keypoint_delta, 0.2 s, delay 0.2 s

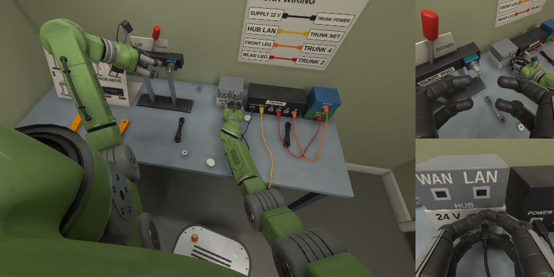R 132 674 624, 18 36 92, 98 0 -19, 0, tips 18 -3 146, 18 6 147, -18 10 145, -18 -10 145. L -185 385 545, 53 64 56, 73 0 -68, 32, tips 18 24 130, 18 -24 131, -18 -24 131, -18 23 131. Base. Camera 1490, 0 84 54, 100 0 0

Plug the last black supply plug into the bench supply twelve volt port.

R501502502499492502499491503t500517491i500474485m500478489r500522489 L500500501504501496497501503t500500500i500500500m500500500r500500500 B500500500
